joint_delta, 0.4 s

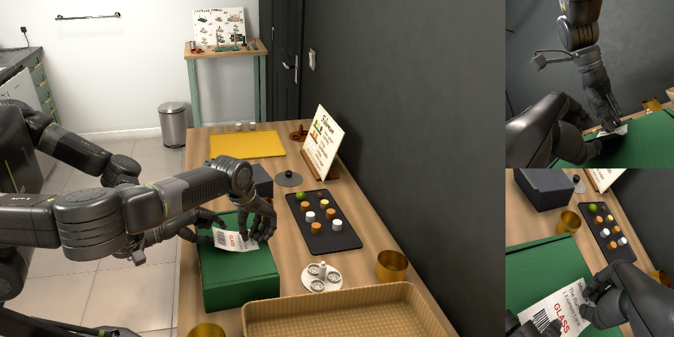R joints 102 34 -110 73 -81 56 -170, 591 -197 98, -21 -10 -97, 87 44 -23, 10, tips 15 34 124, 21 59 126, 4 60 126, -13 60 122, -27 62 110. L joints 58 -14 -88 78 -34 -94 98, 513 -187 119, 81 -6 -59, -59 -18 -79, 13, tips 15 -27 125, 15 -67 125, 7 -43 74, -10 -40 66, -22 -39 59. Torso joints 317. Base. Camera 428 -911 731, 21 83 -51, 97 -26 -3

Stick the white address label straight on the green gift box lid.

R493498496497498498500510t500500500i500515503m500504501r500500500l500500500 L499500500505499495497499t500501499i500500500m500500500r500500499l500500500 B500500500
